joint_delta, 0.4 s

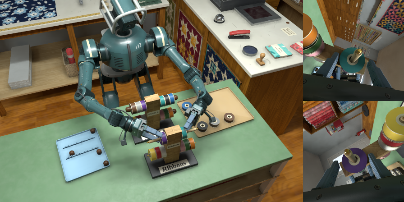R joints 81 17 -56 51 -78 39 66, 741 -26 215, 61 76 -22, -34 -1 -94, 69. L joints 71 21 -37 56 -83 43 51, 741 102 213, 65 -76 -11, 17 0 99, 69. Torso joints 240. Base. Camera 1421 -274 1219, -65 21 -73, 31 95 -1

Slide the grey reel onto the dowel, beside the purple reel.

R490585494611494515552500 L466583515624478534559500 B500500500
